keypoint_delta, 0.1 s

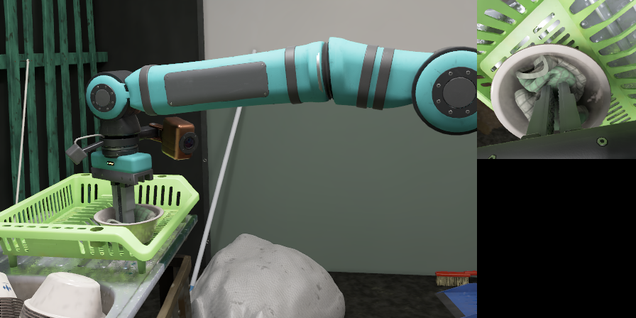R -214 300 920, 1 100 0, -82 0 57, 8. Camera 371, 0 21 98, 100 2 0

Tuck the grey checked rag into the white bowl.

R501475500501500497494499502
